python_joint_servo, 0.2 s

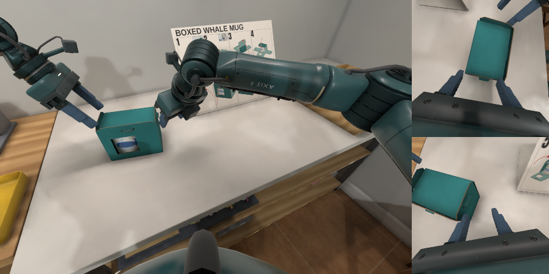R joints 93 14 -84 94 -107 69 38, 505 86 100, 39 39 -83, 71 -71 -1, 50. L joints 79 61 -59 91 -75 92 -44, 494 283 125, 11 -45 -89, -97 -24 0, 74. Torso joints 246. Base. Camera 113 -1 381, 74 -1 -67, -1 -100 0
right.servo_j([1.615, 0.250, -1.461, 1.647, -1.863, 1.210, 0.666])
right.gripper.move(0.050)
left.servo_j([1.383, 1.061, -1.029, 1.593, -1.307, 1.609, -0.766])
left.gripper.move(0.074)
torso.move(0.246)
base.move(0.000, 0.000, 0.000)

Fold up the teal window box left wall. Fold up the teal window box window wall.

right.servo_j([1.644, 0.311, -1.429, 1.696, -1.819, 1.242, 0.647])
right.gripper.move(0.087)
left.servo_j([1.408, 1.057, -1.020, 1.591, -1.304, 1.635, -0.749])
